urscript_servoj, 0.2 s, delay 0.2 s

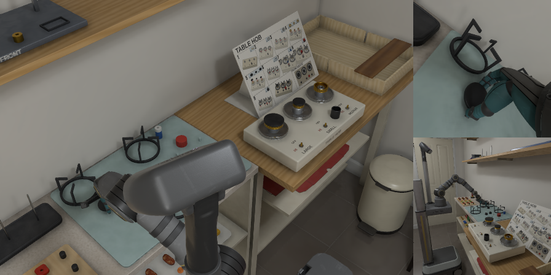R joints -22 48 -30 94 17 9 17, 604 -40 20, 2 0 -100, 91 -42 2, 56, tips 12 2 104, 18 70 105, 4 70 105. Torso joints 584. Base. Camera -331 408 1159, 53 -52 -66, -72 -70 -3
servoj([-0.3883, 0.8378, -0.5229, 1.6381, 0.2993, 0.1570, 0.2928])
rq_move(77)
set_thumb([0.012, 0.002, 0.104])
set_index([0.018, 0.070, 0.105])
set_middle([0.004, 0.070, 0.105])
set_torso([0.584])
set_base([0.000, 0.000, 0.0000])

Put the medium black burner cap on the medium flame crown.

servoj([-0.4189, 0.7671, -0.5646, 1.6491, 0.2805, 0.2206, 0.2917])
rq_move(129)
set_thumb([0.013, 0.017, 0.104])
set_index([0.018, 0.062, 0.105])
set_middle([0.004, 0.066, 0.104])
